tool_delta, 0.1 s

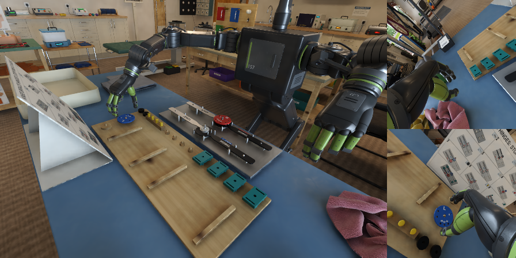R -263 375 705, -1 100 0, -63 -1 -78, 82, tips 14 -2 125, 23 95 126, 7 95 125, -10 40 66, -21 40 59. L 280 260 328, 1 100 -1, 75 0 66, 24, tips 15 -27 125, 24 -67 125, 6 -67 125, -10 -40 66, -21 -39 60. Base. Camera 440, 2 55 84, 100 -4 0

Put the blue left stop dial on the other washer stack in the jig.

R495504512499499499500t500501500i500499500m500500500r500501499l500500500 L500500500500500500501t500501500i500500499m500500500r500501500l501500500
